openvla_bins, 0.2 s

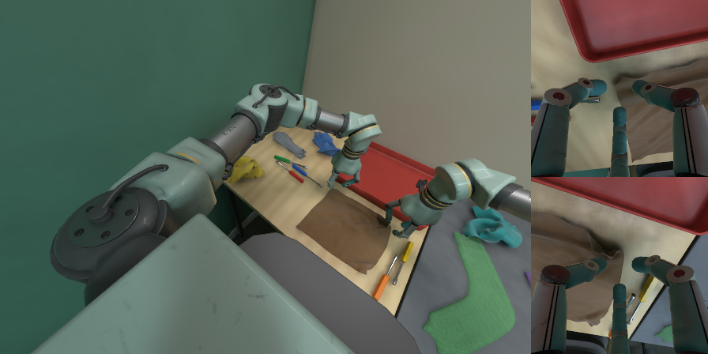R 423 154 569, -1 63 78, 53 66 -53, 35, tips 0 -26 147, 22 13 147, -22 13 146. L 275 19 680, 2 63 78, 91 32 -28, 36, tips 0 26 146, 23 -13 147, -22 -13 146. Base. Camera 592, 0 -64 -77

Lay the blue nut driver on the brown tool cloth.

130 128 114 133 121 126 64 128 128 128 128 128 128 128 128 128 116 115 126 130 117 107 65 128 128 128 128 128 128 128 128 128 128 128 128
